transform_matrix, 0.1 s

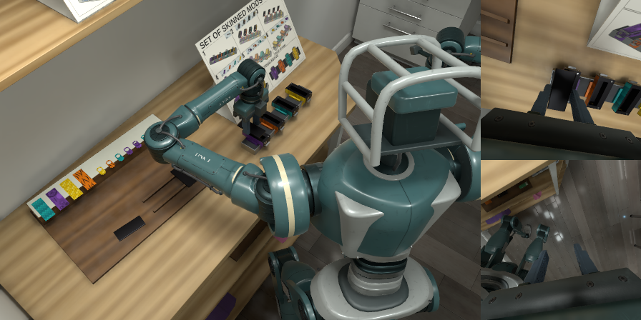R 302 -262 1004, 0 0 -100, 49 -87 1, 50. L 422 202 898, -2 1 -100, 65 -76 -2, 37. Base. Camera -421 374 1876, 59 -9 -80, -20 -98 -3
right matrix: 0.873 0.488 0.003 0.302 0.488 -0.873 -0.005 -0.262 0.000 0.006 -1.000 1.004; gripper: 0.050
left matrix: 0.762 0.647 -0.015 0.422 0.647 -0.762 0.011 0.202 -0.005 -0.018 -1.000 0.898; gripper: 0.037
base: 0.000 0.000 0.000

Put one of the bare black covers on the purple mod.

right matrix: 0.873 0.488 0.003 0.302 0.488 -0.873 -0.004 -0.262 0.001 0.005 -1.000 1.004
left matrix: 0.763 0.646 -0.012 0.426 0.646 -0.763 0.007 0.186 -0.005 -0.013 -1.000 0.880; gripper: 0.034
